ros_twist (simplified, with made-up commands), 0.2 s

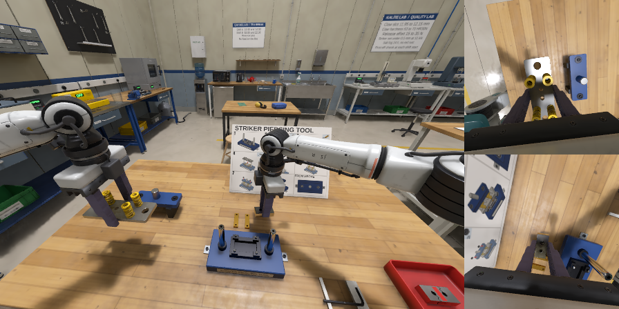R 537 -63 61, 1 0 -100, -99 -16 -1, 30. L 406 334 158, 0 0 -100, 100 2 0, 58. Base. Camera 161 10 499, 85 9 -51, 11 -99 0

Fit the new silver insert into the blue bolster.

right_twist: {linear: {x: -0.176, y: 0.084, z: 0.102}, angular: {x: 0.02, y: -0.01, z: -0.22}}
right_gripper: {position: 0.020}
left_twist: {linear: {x: 0.000, y: 0.000, z: 0.000}, angular: {x: 0.00, y: 0.00, z: 0.00}}
left_gripper: {position: 0.048}
cmd_vel: {linear: {x: 0.000, y: 0.000}, angular: {z: 0.00}}
